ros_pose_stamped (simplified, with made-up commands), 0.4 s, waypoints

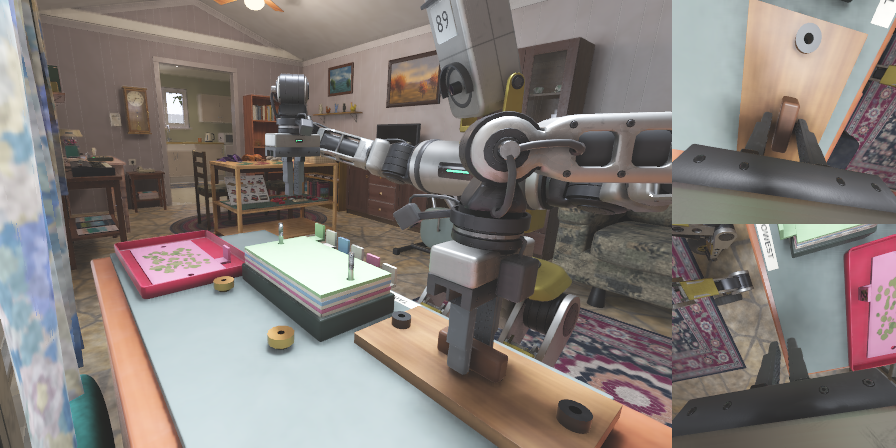R 358 -257 144, 0 0 -100, 100 0 0, 12. L 435 238 42, 0 0 -100, -100 -1 0, 34. Base. Camera 745 400 255, -59 -77 -24, -79 61 2
right_pose: {position: {x: 0.3580, y: -0.2574, z: 0.1438}, orientation: {x: -0.707, y: -0.707, z: 0.002, w: 0.000}}
right_gripper: {position: 0.0121}
left_pose: {position: {x: 0.4354, y: 0.2375, z: 0.0415}, orientation: {x: 0.709, y: -0.705, z: 0.000, w: 0.002}}
left_gripper: {position: 0.0341}
base: {forward: 0.0000, left: 0.0000, turn_left: 0.000}

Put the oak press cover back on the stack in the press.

right_pose: {position: {x: 0.3580, y: -0.2574, z: 0.1438}, orientation: {x: -0.707, y: -0.707, z: 0.001, w: -0.001}}
left_pose: {position: {x: 0.4354, y: 0.2376, z: 0.0415}, orientation: {x: 0.709, y: -0.705, z: -0.001, w: 0.002}}
left_gripper: {position: 0.0001}
